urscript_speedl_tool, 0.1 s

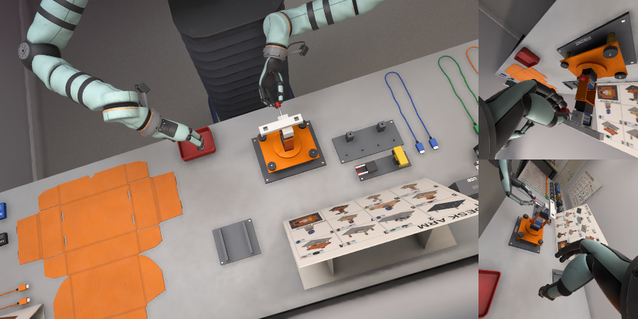R -269 882 371, 0 100 0, 95 0 -30, 60, tips 12 3 105, 20 75 105, 5 75 106. L -40 932 492, 26 -3 -97, 75 -62 22, 6, tips 13 -29 105, 20 -48 105, 5 -46 106. Base. Camera 1124, -14 93 33, 99 15 0

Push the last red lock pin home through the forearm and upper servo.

speedl(in_tool([0.000, 0.000, 0.000, 0.00, 0.00, 0.00]), a=5) # right
rq_move(64) # right
set_thumb([0.000, 0.000, 0.000]) # right
set_index([0.000, 0.000, 0.000]) # right
set_middle([0.000, 0.000, 0.000]) # right
speedl(in_tool([0.002, -0.001, 0.032, 0.00, 0.00, 0.00]), a=5) # left
rq_move(255) # left
set_thumb([0.000, 0.000, 0.000]) # left
set_index([0.000, 0.000, 0.000]) # left
set_middle([0.000, 0.000, 0.000]) # left
set_base([0.000, 0.000, 0.00])
